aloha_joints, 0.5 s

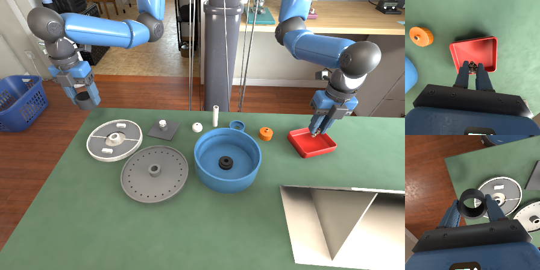R joints 35 8 104 0 -113 -35, 405 -441 119, 0 0 -100, 0 100 0, 58. L joints 12 5 102 0 -106 -12, 456 293 81, 0 0 -100, 0 100 0, 20. Torso joints 764. Base. Camera 915 -42 524, -68 -3 -73, -5 100 1
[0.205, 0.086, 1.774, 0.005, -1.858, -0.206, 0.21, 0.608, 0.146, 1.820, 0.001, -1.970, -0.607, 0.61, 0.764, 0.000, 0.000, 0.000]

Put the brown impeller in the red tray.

[0.220, 0.084, 1.772, 0.000, -1.853, -0.222, 0.00, 0.608, 0.146, 1.820, 0.001, -1.970, -0.607, 0.53, 0.764, 0.000, 0.000, 0.000]
